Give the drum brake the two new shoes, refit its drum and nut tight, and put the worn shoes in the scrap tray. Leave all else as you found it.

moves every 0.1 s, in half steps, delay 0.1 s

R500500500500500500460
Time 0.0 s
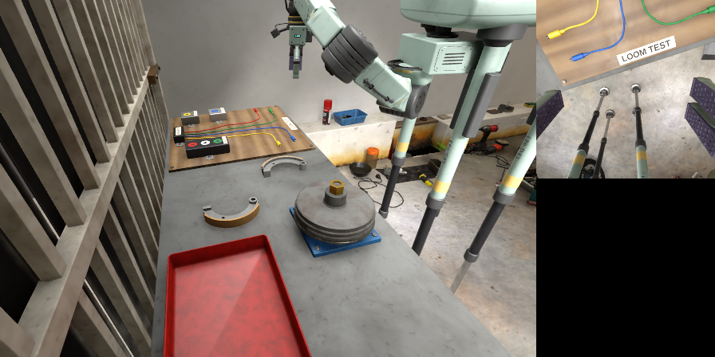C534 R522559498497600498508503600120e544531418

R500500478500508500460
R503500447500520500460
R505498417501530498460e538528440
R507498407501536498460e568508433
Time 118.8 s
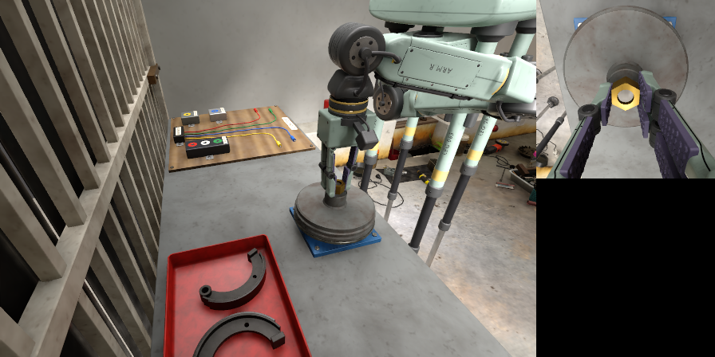C534 R532581366500600500401500486026e618544380

R500500500500608500500e498502499
R500500500500608500500e502496501
R500500500500608500500
R500500500500608500500e501496503
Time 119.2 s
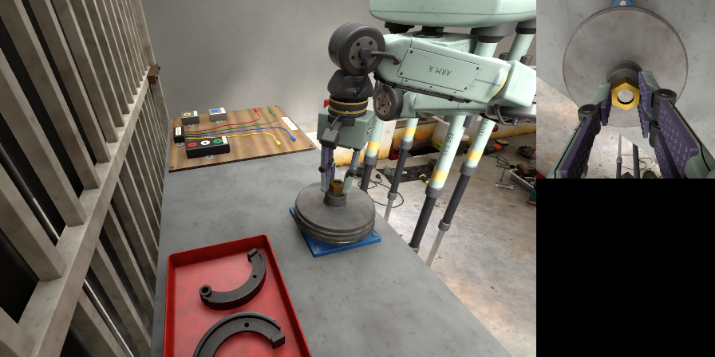C534 R532581366500600500416500554026e618544380

R500500500500610500500
R500500500500608500500e499506497
R500500500500608500500e502496501
R500500500500608500500
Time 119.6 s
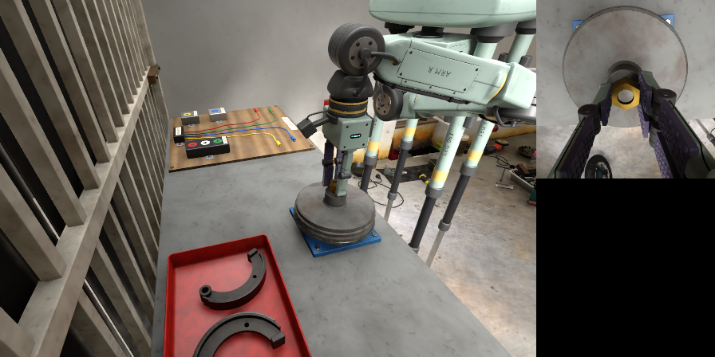C534 R532581366500600500490500600026e618545380

R500500500500610500500e503494503
R500500500500610500500
R500500500500610500500e501494503
R500500500500610500500e503494503
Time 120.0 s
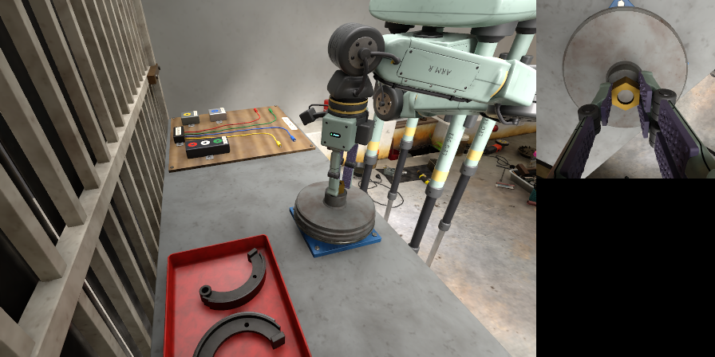C534 R532581366500600500564500577026e618545380

R500500500500610500500
R500500500500608500500e503504499
R500500500500608500500e502498501
R500500500500608500500e501492503
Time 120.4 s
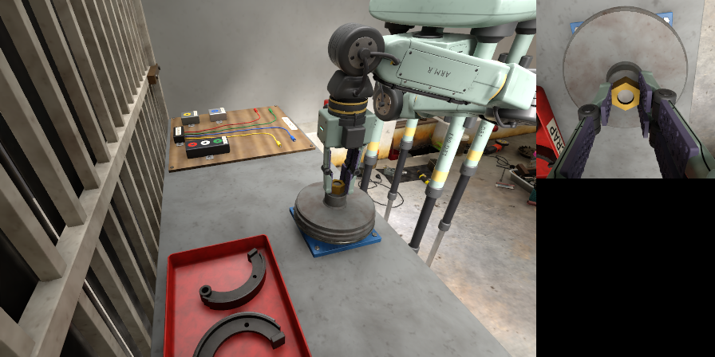C534 R532581366500600500600500506026e618545380

R500500500500610500500e502498501
R500500500500610500500
R500500500500602500500
R500500500500562500500
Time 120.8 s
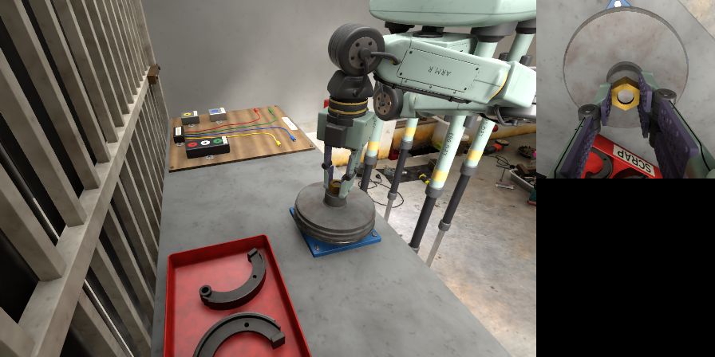C534 R532581366500600500573500432026e618545380

R500500500500524500500
hold
hold
R500500500500494500511
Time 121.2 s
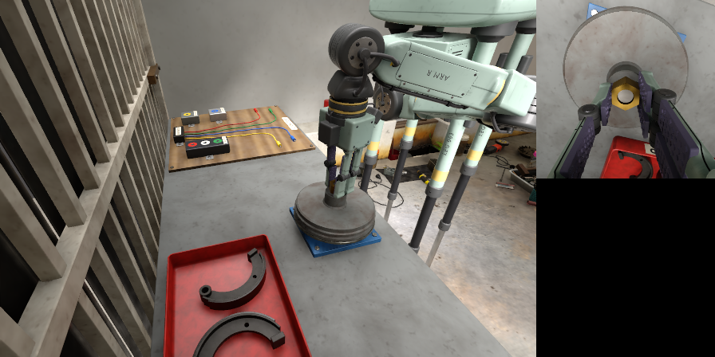C534 R532581366500600500552500414026e617548379

R500500500500488500500
R500500500500484500500
R500500500500478500500
R500500500500444500500
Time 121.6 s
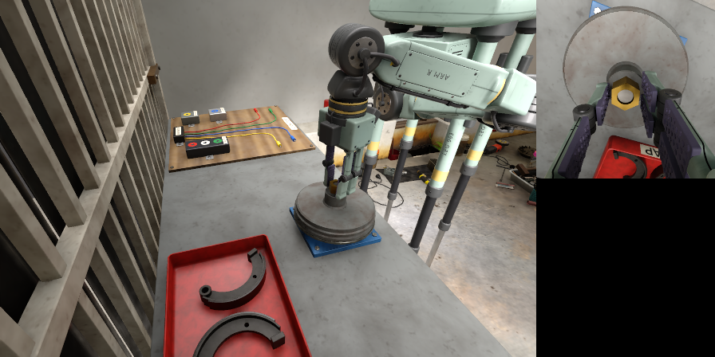C534 R532581366500600500558500418037e617547379

R500500500500408500500e508470512
R500500500500392500500
R502500501500388500500
R500500500500388500500
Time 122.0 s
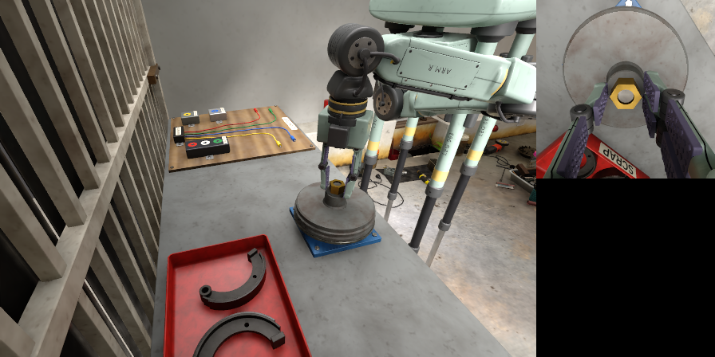C534 R532581366500600500593500463037e618542381

R500500500500386500500
R500498500499386502500e502480510
R500500500499388502500e504488506
R500500500500388500500e503504499
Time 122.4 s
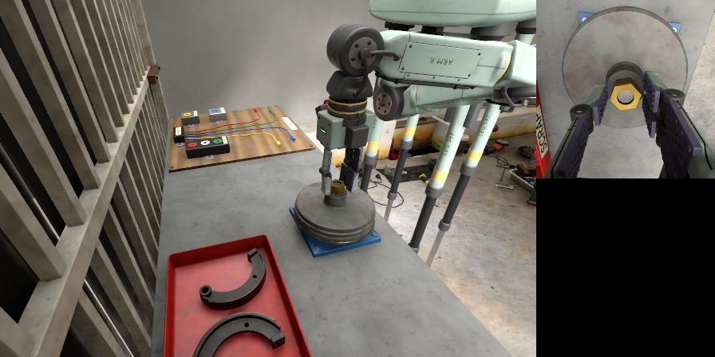C534 R532581366500600500589500545037e619536384

R500500500500390500500
R500500500500388500500e501504498
R500498500500388500500e500500500
R500500500500388500500e499506497
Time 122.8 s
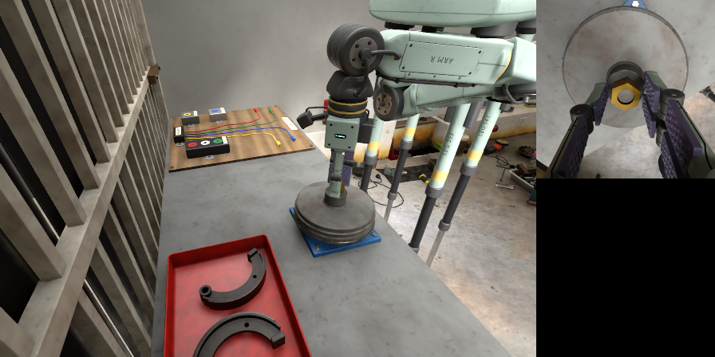C534 R532581366500600500528500596037e619535384

R501500498500388500500e502500501
R500500500499386502500e501504498
R500500500500386500500e501496503
R500500500500388500500e499504497
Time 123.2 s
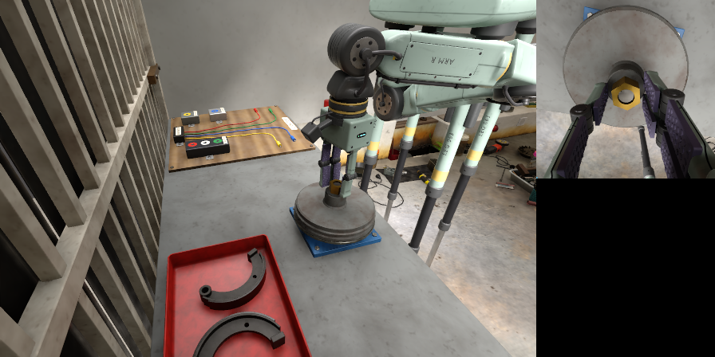C534 R532581366500600500447500585037e619536384

R500500500500388500500e500498500
R500500500500386500500e501504498
R500500500500388500500e501498503
R500500500500386500500e501504498
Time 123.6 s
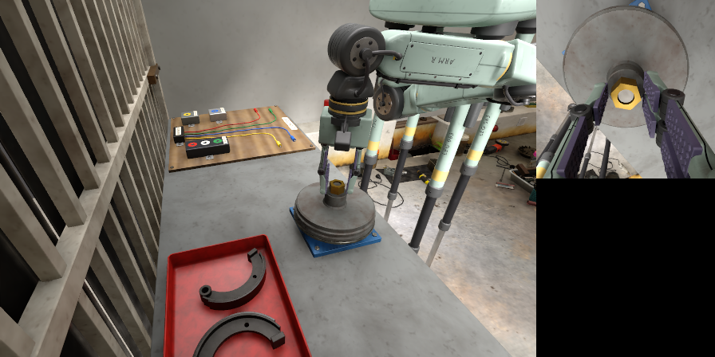C534 R532581366500600500402500519037e619536384

R500500500500386500500e501496503
R500500500500388500500e499504497
R500500500500392500463e500500500
R500500500500428500500
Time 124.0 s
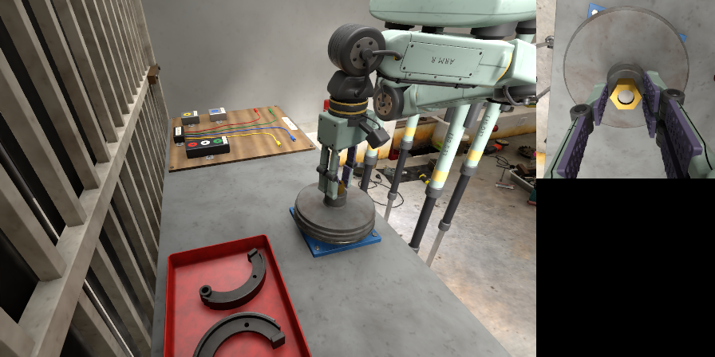C534 R532581366500600500421500439037e619536384

R500500500500462500500
R500500500500482500500
R500500500500494500500
R500500500500536500500
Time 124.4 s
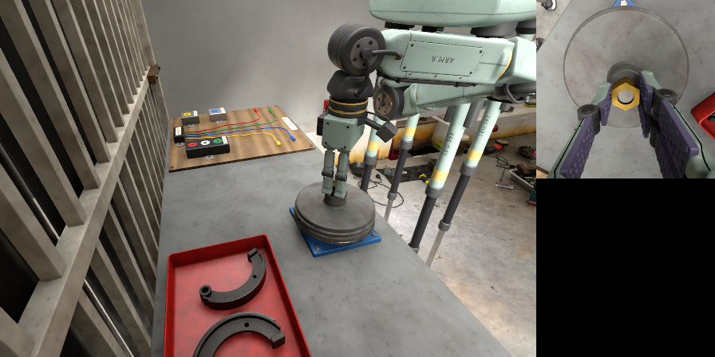C534 R532581366500600500448500414027e619535385

R500500500500582500500
R500500500500604500500
R500500500500608500500
R500500500500610500500
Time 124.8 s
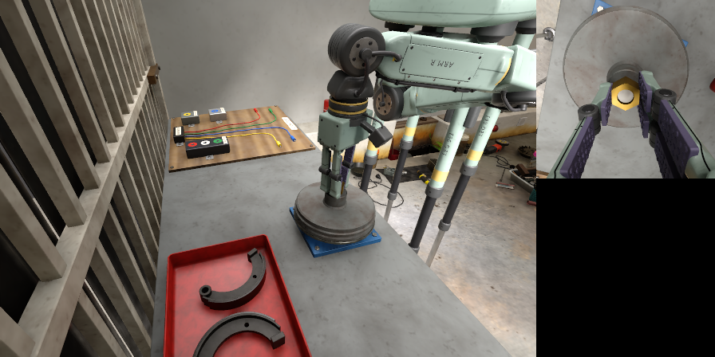C534 R532581366500600500415500448026e619539382

R500500500500608500500
R500500500500610500500e498512495
R500500500500608500500
R500500500500610500500e502500501
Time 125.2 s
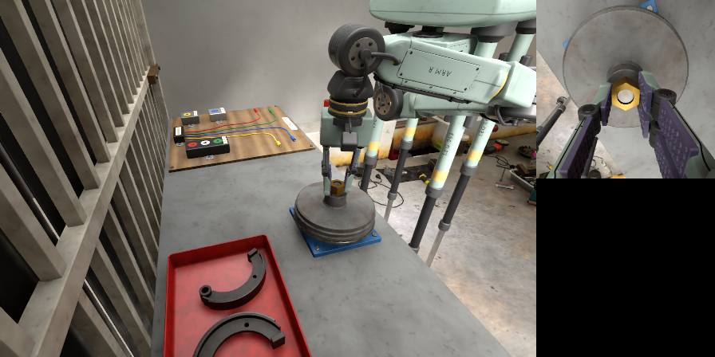C534 R532581366500600500401500515026e618544380

R500500500500608500500e501494503
R500500500500608500500e502500501
R500500500500608500500e501494503
R500500500500608500500
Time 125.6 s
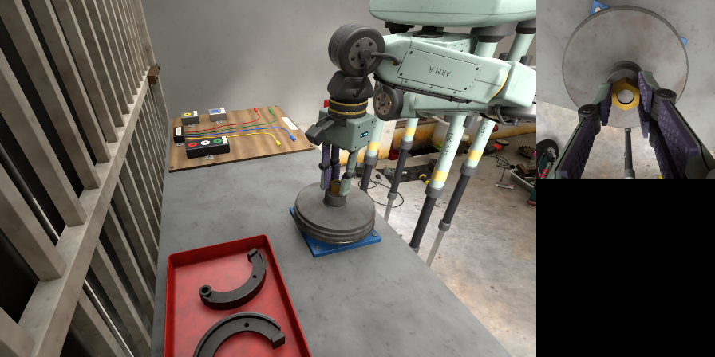C534 R532581366500600500451500587026e618545380

R500500500500610500500e500500500
R500500500500610500500e500498500
R500500500500610500500e500500500
R500500500500610500500e502498501
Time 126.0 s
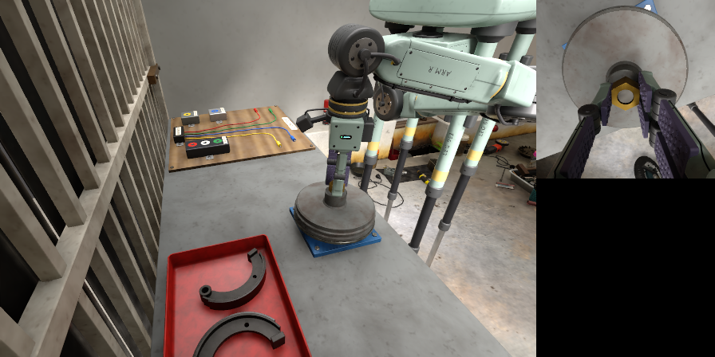C534 R532581366500600500528500596026e618544380

R500500500500610500500
R500500500500608500500e501494503
R500500500500604500500
R500500500500586500500e499506497
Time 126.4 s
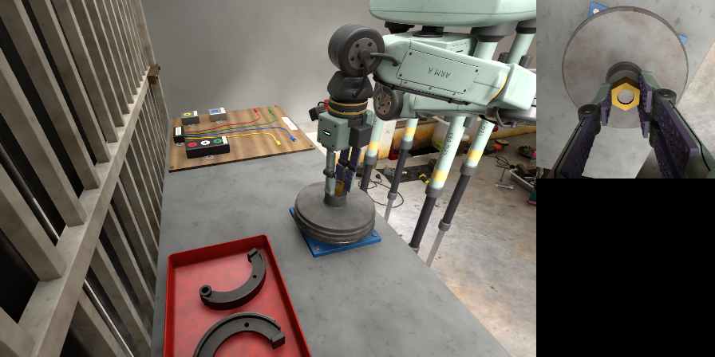C534 R532581366500600500584500555026e618544380

R500500500500566500500
R500500500500556500500e505492504
R500500500500554500500e506486507
R500500500500552500500
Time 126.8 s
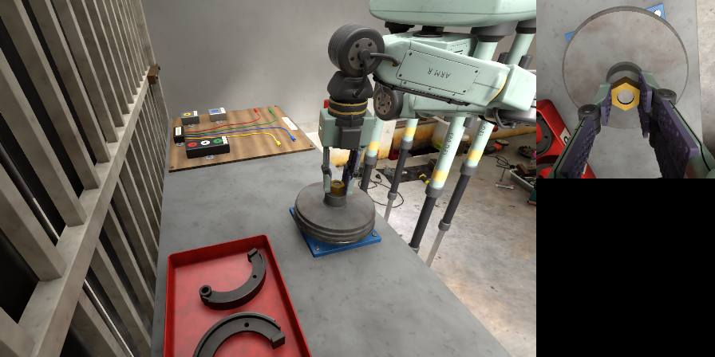C534 R532581366500600500600500498026e618545380

R500500500500552500500
R500500500500536500500
R501500503500518500500
hold
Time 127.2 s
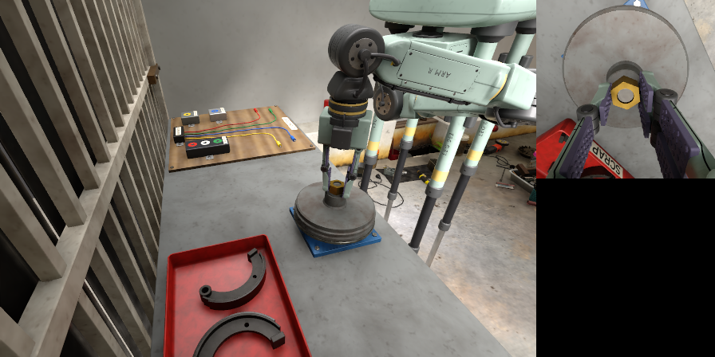C534 R532581365500600500593500464028e618545380

hold
R502500501500504500510
R502500501500504500509
R500500500
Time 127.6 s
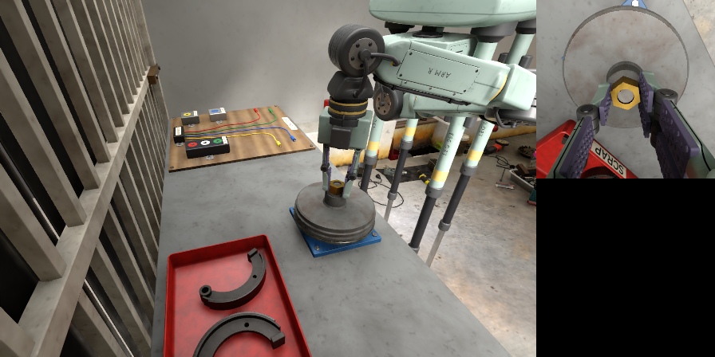C534 R532581366500600500592500462030e618546380

hold
R500500500500490500500
R500500500500472500500
R500500500500470500463
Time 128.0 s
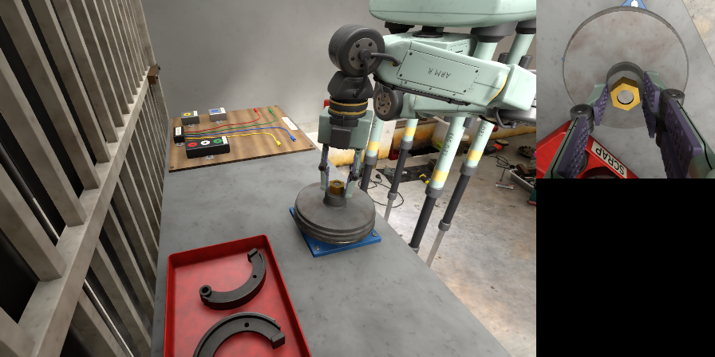C534 R532581366500600500593500464037e618545380

R500500500500484500500
hold
hold
hold
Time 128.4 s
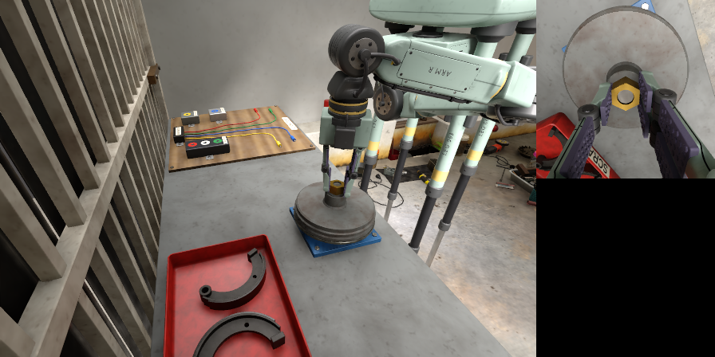C534 R532581366500600500597500477027e618544380

hold
hold
hold
R500500500500506500500
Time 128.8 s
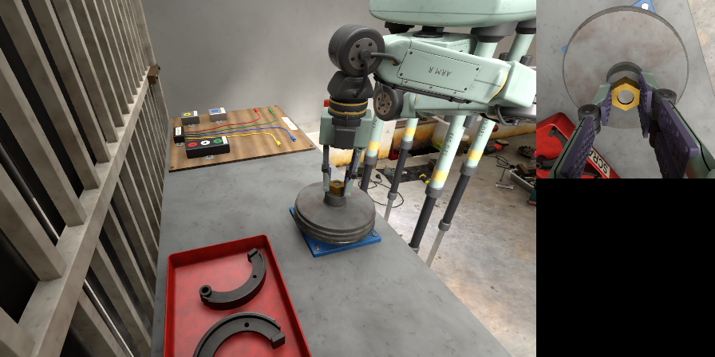C534 R532581366500600500597500477026e618544380

R500500500500520500500
R500500500500532500500
R500500500500538500500
R502500501500532500500
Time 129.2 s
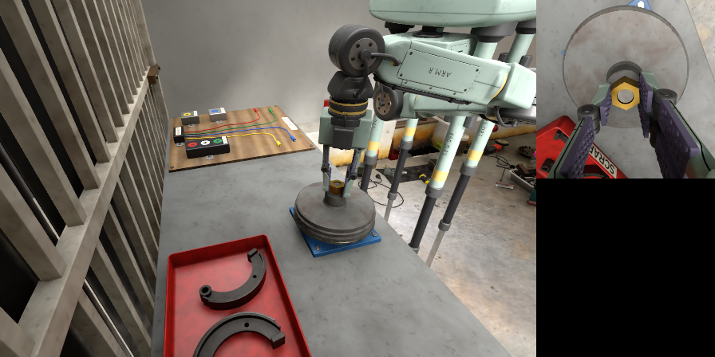C534 R532581366500600500595500468027e618545380

R501500503500520500500
R503500503501506498500
hold
hold
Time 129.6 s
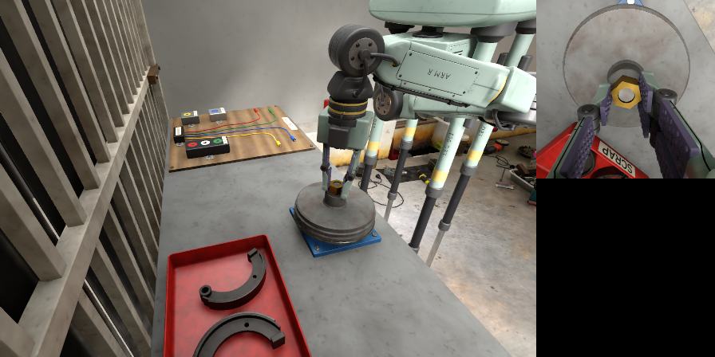C534 R532581365499600499589500455027e618546379

R504500502501502498517
hold
hold
hold
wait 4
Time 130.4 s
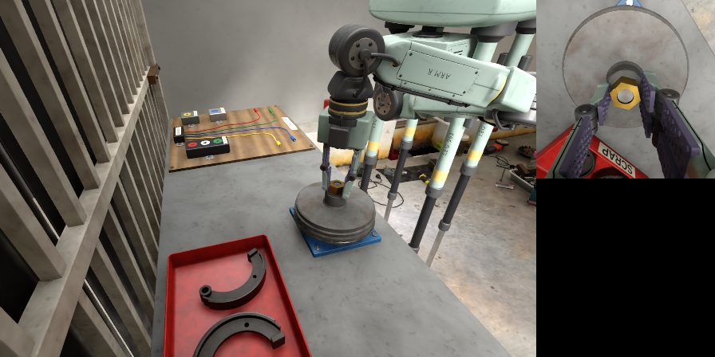C534 R532581366500600499589500454034e618547379

hold
hold
hold
hold
R499478502
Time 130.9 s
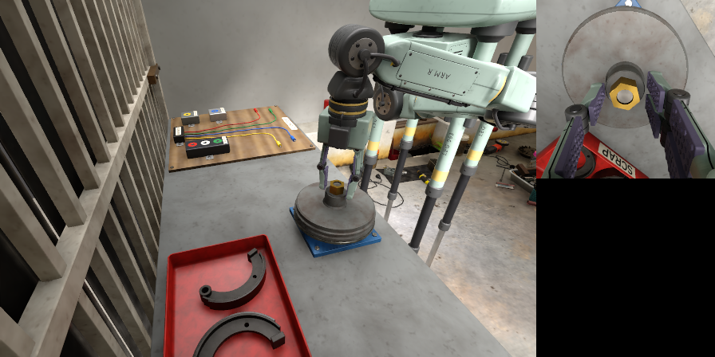C534 R532581366500600500589500454044e618546379

R499456502497500503540
R500450500487500510540
R501458498478500517540
R504462502472500519540
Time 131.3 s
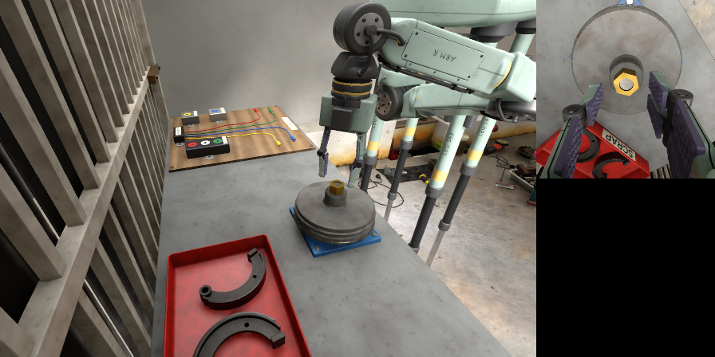C534 R532573366495600493589501454051e618543381

R504462506470500520535
R505462509470500520500
R506464511472500519500
R509468515472500519500
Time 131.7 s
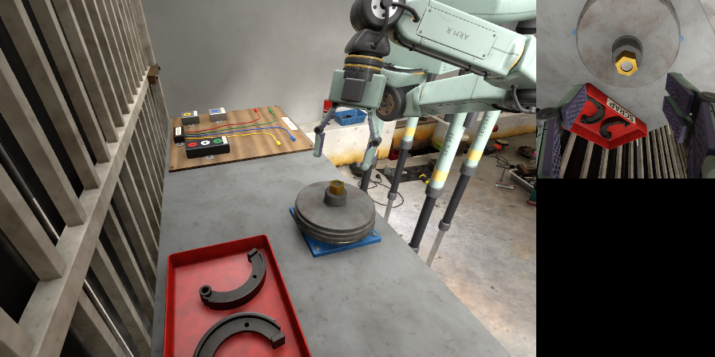C534 R533565367481594472588504454085e627541384

R512470518472500521500
R514472519472500521500e551502524
R515472521472500521500e548502525
R515472521472500519500
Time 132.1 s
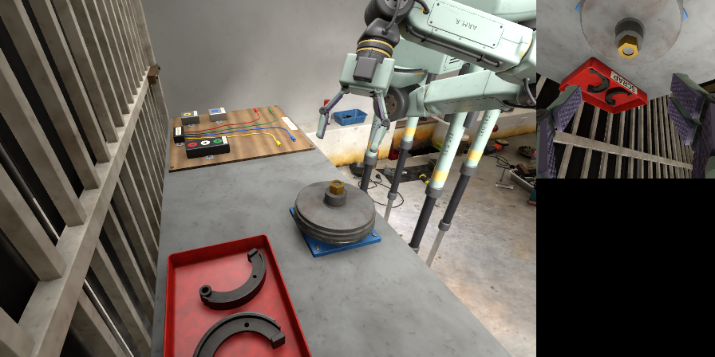C534 R535558371468582453588507453090e638540389

R513474521474500519500
R510476517478502517500
R510478513481500514500
R504488506488500508500
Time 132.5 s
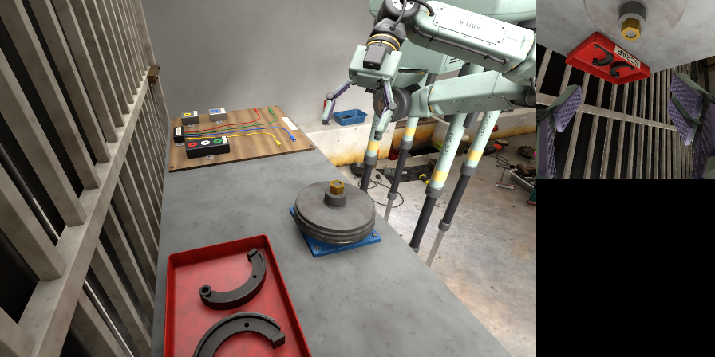C534 R538553375458567439586509450090e646542393

R501498503
R500500500
hold
hold
